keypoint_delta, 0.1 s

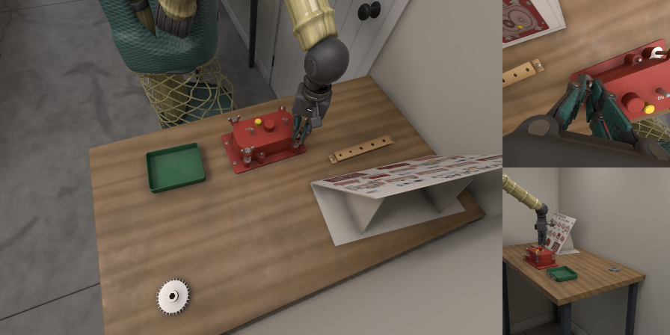R 162 557 415, 0 100 0, -95 0 30, 12. Base. Camera 672, 3 88 46, 100 -4 0

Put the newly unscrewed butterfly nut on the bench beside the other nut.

R506483505488499502512499496 B500500500
